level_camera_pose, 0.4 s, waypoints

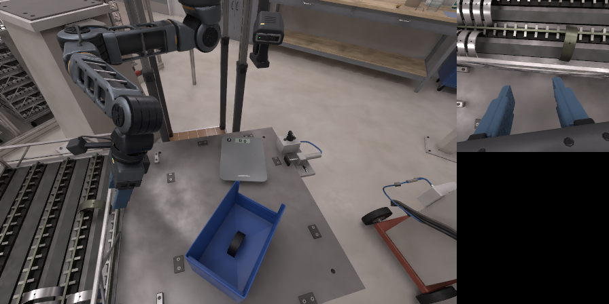R -247 442 253, -40 88 -23, -48 1 87, 52. Camera 610, 3 74 67, 100 -4 0
R438610313460588477452501587052

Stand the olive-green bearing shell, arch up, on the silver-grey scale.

R406623320466593487466501594052
